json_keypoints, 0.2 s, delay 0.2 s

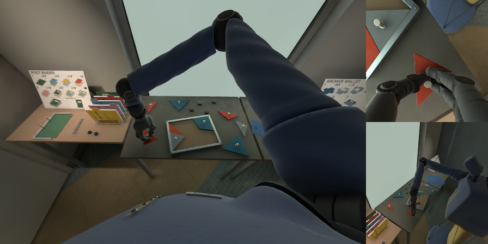R 550 166 99, 0 0 -100, -67 74 0, 1, tips 0 -12 177, 15 7 177, -15 16 179. Base. Camera 131 -9 769, 60 -6 -80, -11 -99 0
{"arm": {"points": [550.4, 166.3, 219.4, 557.5, 158.7, 99.3, 543.5, 174.2, 99.4], "thumb": [0.0, -11.8, 176.9], "index": [15.2, 7.1, 177.2], "middle": [-15.2, 16.1, 178.7]}, "base": [0.0, 0.0, 0.000]}

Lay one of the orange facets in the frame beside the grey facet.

{"arm": {"points": [535.4, 73.1, 221.0, 545.5, 71.9, 101.0, 525.2, 74.1, 101.0], "thumb": [0.0, -8.5, 175.7], "index": [15.2, 6.5, 176.9], "middle": [-15.2, 10.7, 177.4]}, "base": [0.0, 0.1, 0.001]}
